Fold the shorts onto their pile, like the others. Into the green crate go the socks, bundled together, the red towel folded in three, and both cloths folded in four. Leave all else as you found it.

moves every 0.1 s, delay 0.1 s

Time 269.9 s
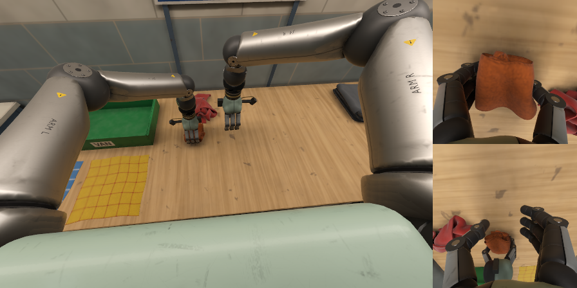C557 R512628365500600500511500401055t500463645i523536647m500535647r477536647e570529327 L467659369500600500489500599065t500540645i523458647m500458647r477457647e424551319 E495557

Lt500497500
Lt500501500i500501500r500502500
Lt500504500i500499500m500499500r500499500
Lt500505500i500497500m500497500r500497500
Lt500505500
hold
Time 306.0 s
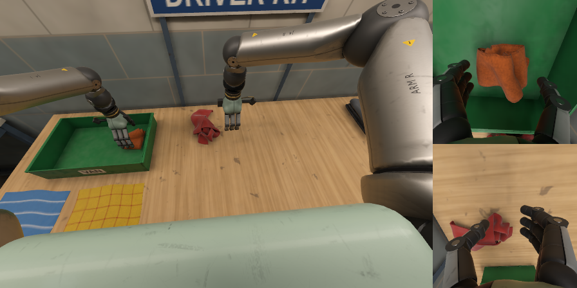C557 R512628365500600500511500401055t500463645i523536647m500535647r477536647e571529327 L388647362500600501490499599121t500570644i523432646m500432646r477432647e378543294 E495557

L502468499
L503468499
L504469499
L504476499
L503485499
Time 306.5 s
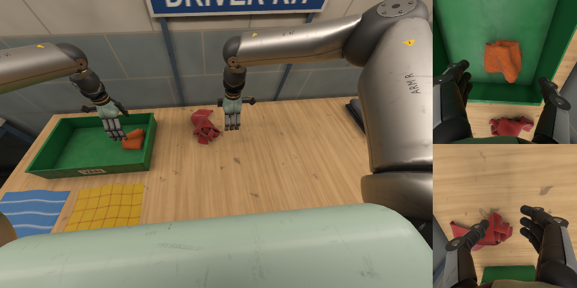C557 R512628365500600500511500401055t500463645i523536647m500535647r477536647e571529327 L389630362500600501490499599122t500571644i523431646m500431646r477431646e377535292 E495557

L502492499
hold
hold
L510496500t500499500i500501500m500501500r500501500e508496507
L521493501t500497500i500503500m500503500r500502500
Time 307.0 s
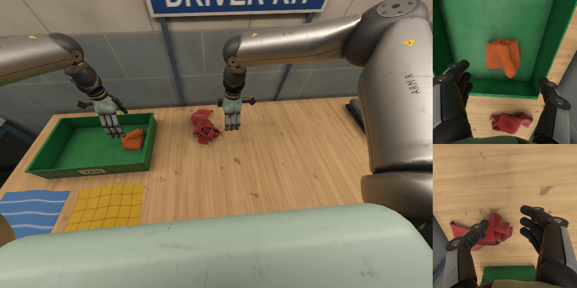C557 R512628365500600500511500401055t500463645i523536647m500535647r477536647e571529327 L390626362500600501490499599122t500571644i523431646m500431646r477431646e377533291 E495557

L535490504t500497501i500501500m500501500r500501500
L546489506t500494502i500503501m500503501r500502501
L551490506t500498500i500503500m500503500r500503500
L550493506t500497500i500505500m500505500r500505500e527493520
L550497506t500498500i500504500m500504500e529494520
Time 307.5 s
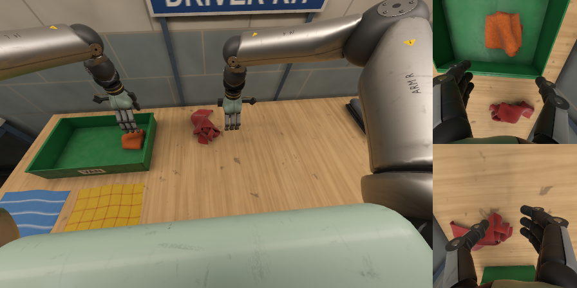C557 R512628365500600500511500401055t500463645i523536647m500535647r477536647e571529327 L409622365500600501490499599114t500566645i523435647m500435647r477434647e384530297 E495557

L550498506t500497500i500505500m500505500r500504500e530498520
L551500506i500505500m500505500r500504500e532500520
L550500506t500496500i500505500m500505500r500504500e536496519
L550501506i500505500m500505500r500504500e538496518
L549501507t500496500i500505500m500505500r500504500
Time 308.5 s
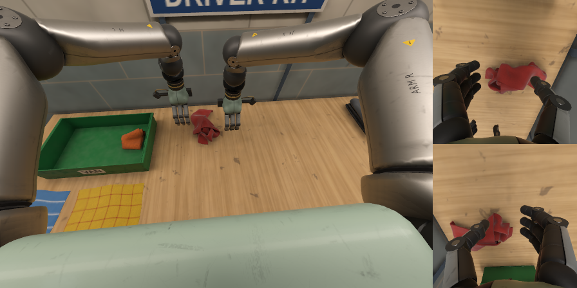C557 R512628365500600500511500401055t500463645i523536647m500535647r477536647e570529327 L461624373500600500490500599090t500557645i523449647m500449647r477447647e419529315 E495557

L502499499t500499500i500501500m500501500
Lt500496500i500503500m500503500r500503500
Lt500498500i500501500m500501500r500501500
Li500499500m500499500
Li500499500m500499500r500499500
L499500498
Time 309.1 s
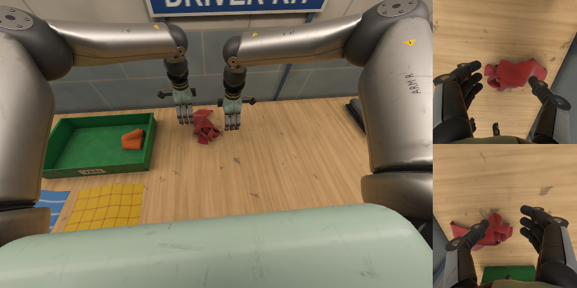C557 R512628365500600500511500401055t500463645i523536647m500535647r477536647e570529327 L464624373500600500490500599085t500553645i523450647m500450647r477450647e421529315 E495557

L498500498
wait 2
L500499499
hold
R500499499500502501500t500501500i500499500r500499500 L498498498500500499500t500499500r500501500
R499498499500505502500 L495496496500500497500
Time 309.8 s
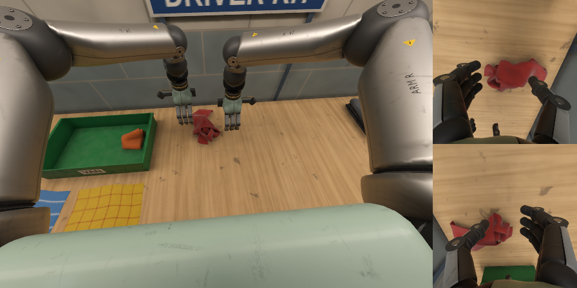C557 R512628365500600500511500401055t500463645i523536647m500535647r477536647e570529327 L463624373500600500490500599085t500553645i523450647m500450647r477450647e421529315 E495557

R497497500499509503500t500502500m500499500 L491494495501500495500r500501500
R495496500498514504500t500501500r500499500 L487492493501500492500t500494500i500503500m500503500r500502500
R494497500498517505500t500502500i500499500 L485491492501500490500t500498500i500502500m500501500r500501500
R493497500499517505500t500506499i500497500m500497500r500497500 L485491492501500490500i500501500
R493498500499517505500t500501500i500499500m500499500r500499500 L487491492501500491500t500495500i500503500m500503500r500503500
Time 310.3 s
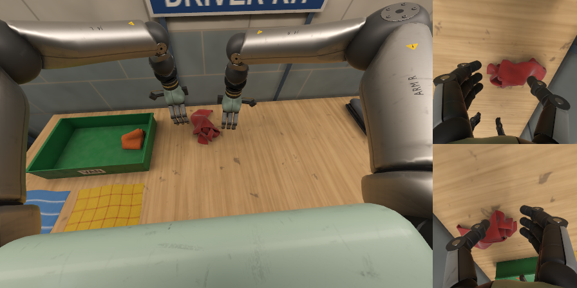C557 R510627366493600498490498401054t500464645i523535647m500535647r477535647e573531327 L458621371511599502490499599081t500550645i523452647m500451647r477451647e407529311 E495557

R493498500498518506500i500499500m500499500r500499500 L488491492501500490500t500501500i500502500m500502500r500501500
R493499501497517506500t500499500i500499500m500499500r500499500 L489493492500500490500t500497500i500504500m500504500r500504500
R492500502496517505500 L490494492500500490500i500502500m500502500r500502500
R491501501495517505500t500501500 L491494493501500491500t500493500i500504500m500504500r500504500
R491501501495517506500i500499500m500499500r500499500 L491494493501500491500t500499500i500502500m500502500r500502500
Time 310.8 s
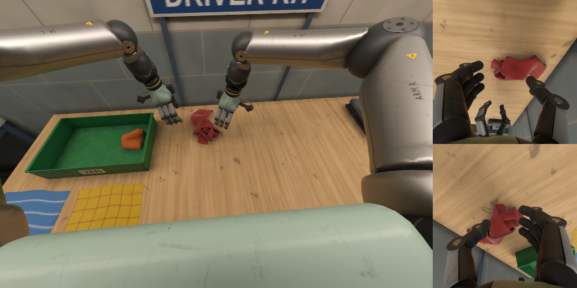C557 R506627367483599497459491409050t500466645i523533647m500533647r477533647e577536328 L452617368529596503489500599075t500548645i523455646m500454647r477454647e391531303 E495557

R491500502495517506500r500499500 L492495492501500491500t500502500i500501500m500501500r500501500
R491501502495517506500 L493495492501500490500t500496500i500504500m500504500r500504500
R490502502495517506500i500499500m500499500r500499500 L493495492500500490500t500499500i500501500m500501500r500501500
R489503502496517505500 L493495493500500491500t500498500i500501500m500501500r500501500
R488503501496516505500 L494495493501500491500t500493500i500504500m500504500r500504500
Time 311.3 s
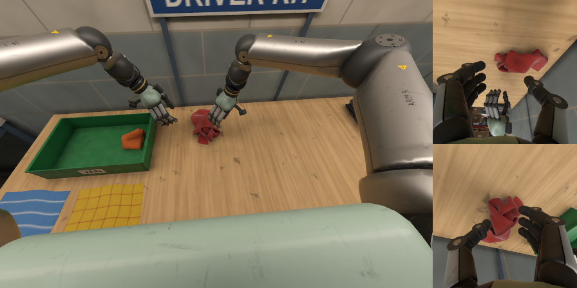C557 R500628369471596495434476429048t500467645i523532647m500532647r477532647e579542328 L448614364545589505489500599068t500544645i523458647m500458647r477458647e379535294 E495557

R488502501495516506500e501511501 L495494492501500491500t500499500i500501500m500501500r500501500
R487503501494517506500t500501500i500499500m500499500r500499500e499510501 L494493492501500489500t500494500i500504500m500504500r500503500
R486504501493516506500 L495493492501500485500t500501500i500501500m500501500r500501500
R484506501492515506500 L495494491502500483500t500499500
R482506502492516506500 L494492492502500482500t500501500r500501500
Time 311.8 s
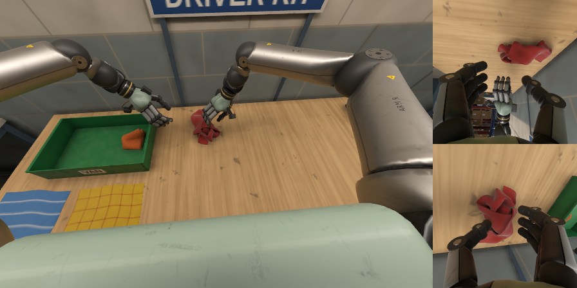C557 R493630370461592495418463456047t500467645i523531647m500531647r477531647e579549328 L445611361562578507489500599062t500540645i523461647m500461647r477460647e370541285 E495557

R481507501492515506500 L495492492502500483500t500499500i500501500m500501500r500502500
R480508500492515507500 L496492492502500483500
R483507500493513506500 L497493492501500485500r500501500
R489505499496509504500 L498495494501500489500
R494502500498505502500 L500496496501500494500
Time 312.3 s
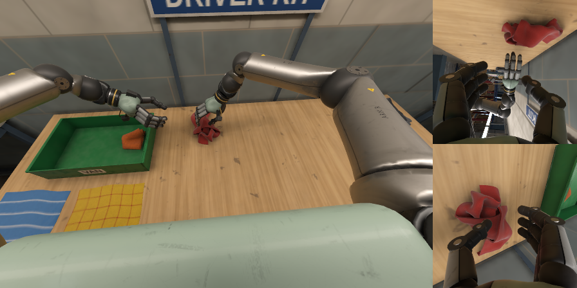C557 R482634371449586494415449486047t500467645i523531647m500531647r477531647e577558329 L442607357583555509489500599061t500540645i523462647m500461647r477462647e362550274 E495557

hold
R500499499
hold
L501499499
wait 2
L503499499
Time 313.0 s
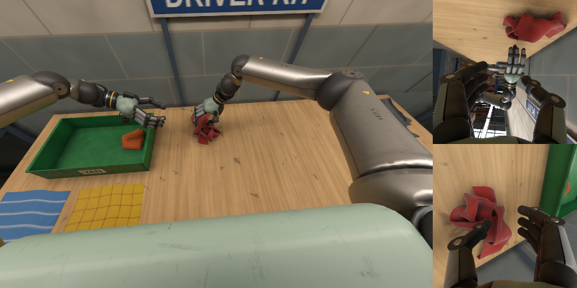C557 R480635371448585494415447491047t500467645i523531647m500531647r477531647e576560329 L442606356586550510489500599061t500540645i523462647m500461647r477462647e361551272 E495557

hold
hold
hold
R500501500500500501500t500501500i500499500m500499500r500499500
R499503501500500502500t500502500m500498500r500498500
R498506501500500503500t500504499i500498499m500497499
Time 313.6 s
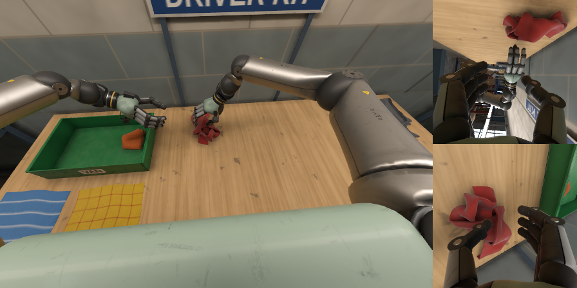C557 R480635371447585494416447491046t500467645i523531647m500531647r477531647e576560329 L442606356586550510489500599061t500540645i523462647m500461647r477462647e362551272 E495557

R498508502500500504500t500502500i500498500m500498500
R497509502500500504500i500499500m500499500
R497510502500500503500i500499500r500499500
R497510500500500502500
R498510499t500501500m500499500
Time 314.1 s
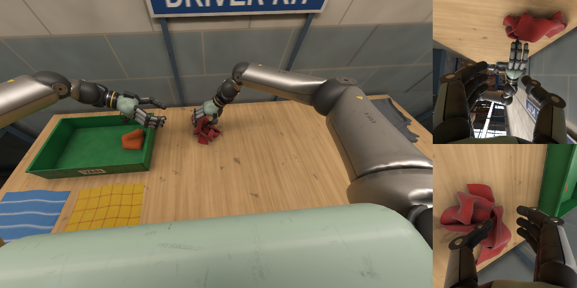C557 R478640373442582494419442491042t500470645i523529647m500529647r477529647e575564328 L442606356586550510489500599061t500540645i523462647m500461647r477462647e361551272 E495557

R498510499r500499500
R499510500
R500507499
R500504499
hold
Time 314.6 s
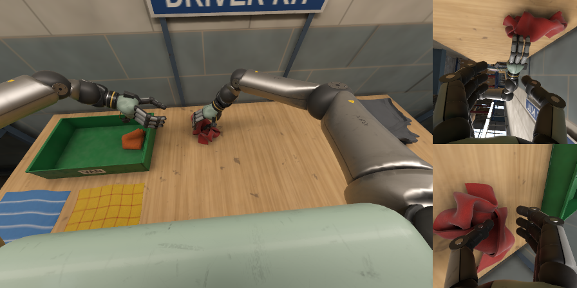C557 R477646373442581494419442491040t500470645i523529646m500528647r477528647e573567328 L442606356586550510489500599061t500540645i523462647m500461647r477462647e362551272 E495557

R501500499
hold
Rt500499500
hold
R500500499
R499502499500500499500
R497505498500500497500
R496505499501500497500
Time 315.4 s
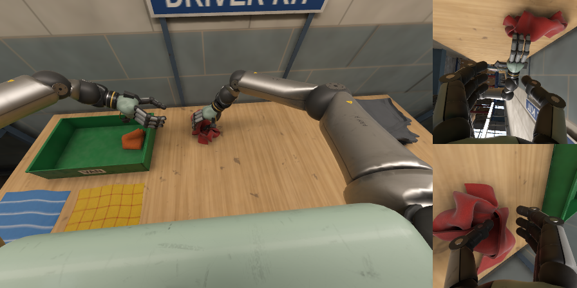C557 R476647373443582494419442491040t500470645i523529646m500528647r477528647e572568328 L442606356586550510489500599061t500540645i523462647m500461647r477462647e361551272 E495557

R495505498501500498500
R494504498500500498500
R493503498
R492502498
R494502498
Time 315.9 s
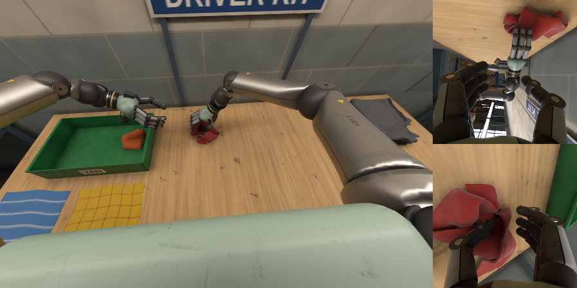C557 R473650372446584494416446491040t500470645i523529646m500528647r477528647e567568329 L442606356586550510489500599061t500540645i523462647m500461647r477462647e362551272 E495557

R497501499
hold
hold
R498501499501500494500t500500501i500499500r500499500
R496501500502501487500t500501500m500499500r500498500
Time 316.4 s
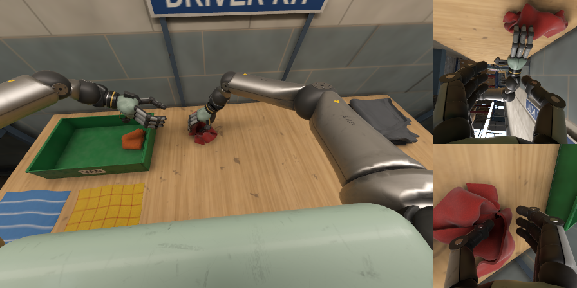C557 R471650372446584494416446491040t500471645i523529646m500528647r477528647e565568329 L442606356586550510489500599061t500540645i523462647m500461647r477462647e362551272 E495557

R496501501502501484500t500502500m500498500
R497501501502500484500t500506499i500497500m500496499r500496499
R498501500501500486500t500501500m500497500r500498500
R500501499501500488500t500502500i500498500m500498500r500498500
R502500499501500492500t500508498i500496499m500495499r500495499
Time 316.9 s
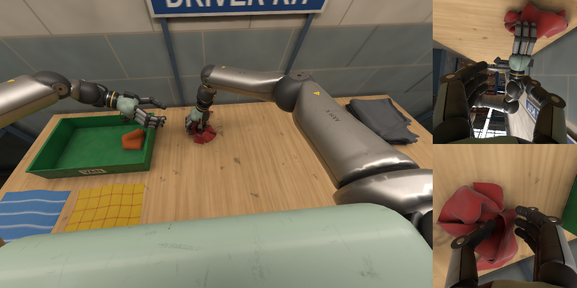C557 R470651373470595497405470490033t500475644i523526646m500525646r477525646e547561330 L443606356586550510489500599061t500540645i523462647m500461647r477462647e362551272 E495557

R502500499501500496500t500501501i500498500m500498500r500497500
R503500499t500502501i500496500m500496500r500496500
R503500499t500502502i500496501m500496501r500496501
Ri500496500m500496500r500496500
R502500499t500504500i500495500m500495500r500495500
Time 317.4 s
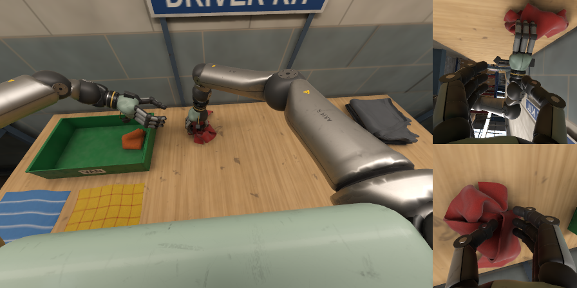C557 R470652373478598498403478490024t500479645i523522646m500520647r477520647e541560330 L443606356586550510489500599061t500540645i523462647m500461647r477462647e362551272 E495557

R503500499t500504500i500495500m500495500r500496500
Rt500505500i500495500m500495500r500495500
R502500499t500505500i500495500m500495500r500495500
Rt500505500i500495500m500495500r500495500
Rt500505500i500495500m500495500r500494500
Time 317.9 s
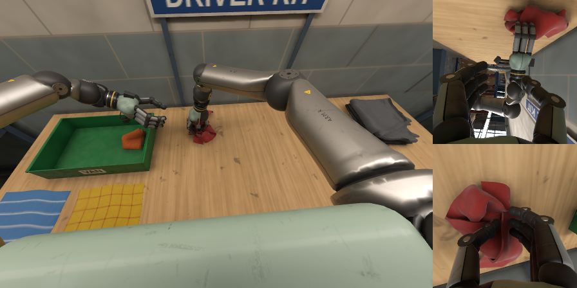C557 R471652373478598498403478490012t500485645i523515647m500514647r477514647e542560330 L443606356586550510489500599061t500540645i523462647m500461647r477462647e362551272 E495557

Rt500505500i500495500m500494500r500494500
Rt500505500i500495500m500494500r500493500
Rt500506500i500495500m500493499r500493499
Rt500507499i500495500m500492499r500492499
Rt500502499i500495500m500491499r500492499
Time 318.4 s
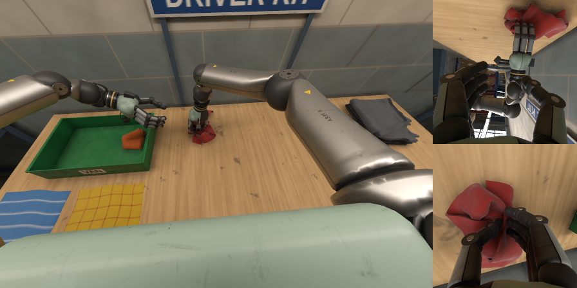C557 R471652373478598498403478490003t500488646i523508647m500509648r477508648e542560330 L443606356586550510489500599061t500540645i523462647m500461647r477462647e362551272 E495557

Ri500494500m500496498
Rt500508497i500498499m500492497r500495498
Rt500516493i500496497m500489495r500493496
Rt500522490i500493496m500485494r500489494
Rt500523488i500493496m500484493r500489494
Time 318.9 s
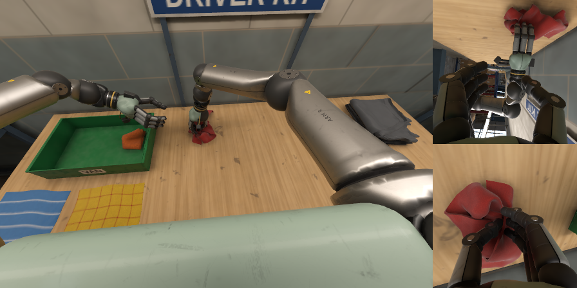C557 R471652373478598498403478490002t500489646i523502646m500508649r477503648e542560330 L443606356586550510489500599061t500540645i523462647m500461647r477462647e362551272 E495557

hold
hold
Ri500499500
Rt500519490
R502498498
R502494498
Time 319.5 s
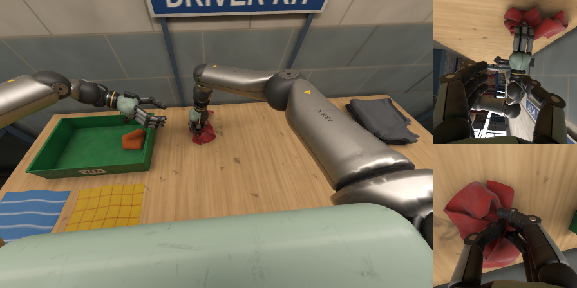C557 R471652373478598498403478490000t500493645i523495643m500510649r477497645e542560330 L443606356586550510489500599061t500540645i523462647m500461647r477462647e362551272 E495557

R502489498
R503483498e502488501
R503479498 Le501497503
R503478497
R503482497
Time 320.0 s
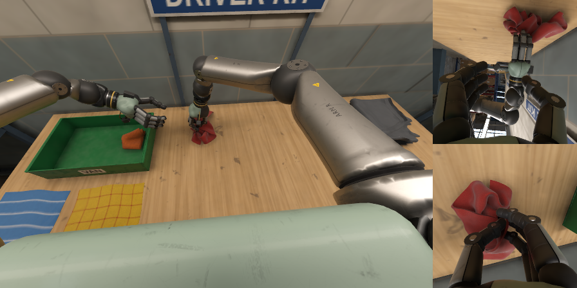C557 R472644373478597498403478490000t500494645i523495643m500511649r477495643e545555330 L443606356586550510489500599061t500540645i523462647m500461647r477462647e362551272 E495557

R503487498
R502492499
hold
hold
hold
hold
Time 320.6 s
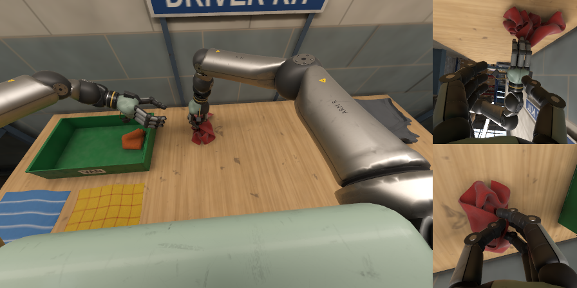C557 R472640372478597498403478490000t500494645i523495643m500511649r477495643e546552331 L443606356586550510489500599061t500540645i523462647m500461647r477462647e362551272 E495557

hold
R505492498501498499500
R509483497501494498500
R514472496502490497500e505478500
R519464495503487496500e506464498
R521462495503486495500r500498499e506460496
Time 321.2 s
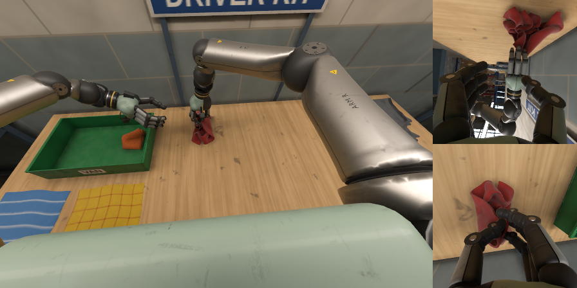C557 R476631371482598498404482479000t500494645i523495643m500511649r477494643e549546331 L443606356586550510489500599061t500540645i523462647m500461647r477462647e362550272 E495557

R522462494503485495500e506461494
R522465493503485496500e508461492
R522467493504484496500e509463490
R523468494504484496500
R523468493504484496500
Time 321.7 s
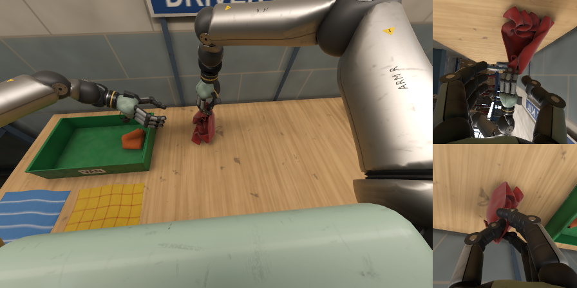C557 R488612369490599501414492450000t500495645i523495643m500511649r477494643e555524327 L443606356586550510489500599061t500540645i523462647m500461647r477462647e362550272 E495557

R523469493505484496500
R523471493504484496500e510469485
R523470493504484496500m500481492e509467483 L501499499
R522469493505484496500
R522470493504484496500
